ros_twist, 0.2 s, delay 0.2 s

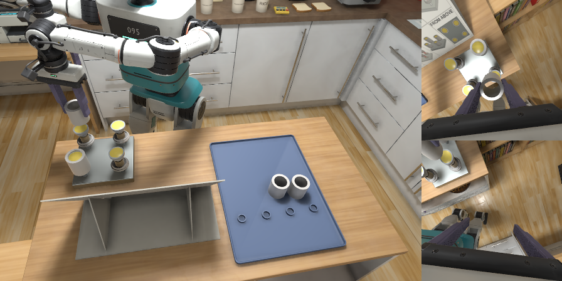R 259 -259 232, 0 0 -100, 0 -100 0, 128. L 454 -50 210, -1 1 -100, 16 -99 -1, 58. Base. Camera 928 560 837, -63 -20 -75, -35 93 5

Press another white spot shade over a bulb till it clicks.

right_twist: {linear: {x: 0.000, y: 0.000, z: 0.000}, angular: {x: 0.00, y: 0.00, z: 0.00}}
right_gripper: {position: 0.128}
left_twist: {linear: {x: 0.000, y: -0.001, z: -0.006}, angular: {x: 0.00, y: 0.00, z: 0.00}}
left_gripper: {position: 0.048}
cmd_vel: {linear: {x: 0.000, y: 0.000}, angular: {z: 0.00}}
